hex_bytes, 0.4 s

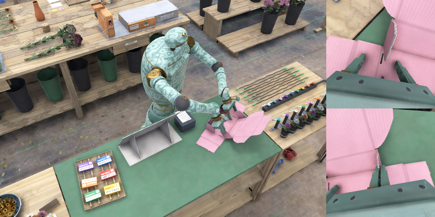R 417 1565 1225, 46 83 -31, -57 0 -82, 3. L 524 1614 1433, 44 85 -30, -56 0 -83, 84. Base. Camera 1632, -1 73 68, 100 1 0

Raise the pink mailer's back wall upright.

85A80079781583384AFEF85E80E7A680A7BF7F63C27FB8007FF
